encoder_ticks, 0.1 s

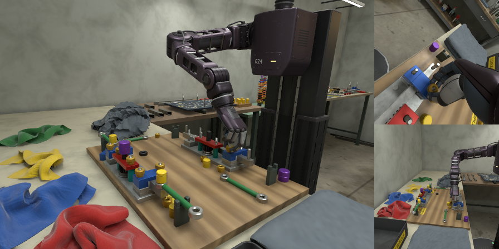R joints 82 11 -111 96 -96 43 168, 390 101 91, 3 -20 -98, -12 97 -20, 15, tips 12 24 104, 21 51 105, 5 52 105, -9 34 48, -18 35 43. Torso joints 729. Base. Camera 879 545 319, -58 -78 -25, -81 59 3
2979,2177,782,3144,953,2540,3964,15,12,24,104,21,51,105,5,52,105,-9,34,48,-18,35,43,729,0,0,2048

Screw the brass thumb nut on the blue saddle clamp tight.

2810,2213,993,3163,797,2726,4001,0,16,39,100,19,45,103,5,46,102,-9,35,47,-18,35,43,730,0,0,2048
